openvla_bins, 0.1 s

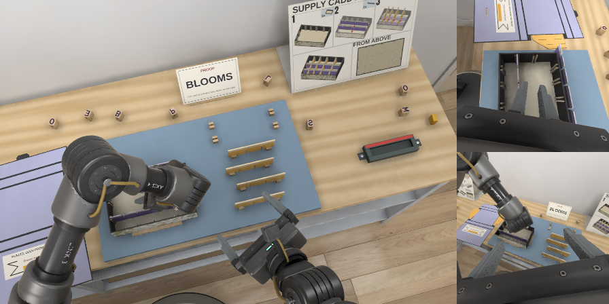R 33 130 823, -47 -43 77, 72 -69 6, 110. L -244 121 1182, -61 28 75, 3 -93 37, 20. Base. Camera 2072, -1 -37 -93

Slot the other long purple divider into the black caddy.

128 128 128 128 128 128 255 123 122 130 126 145 145 47 128 128 128
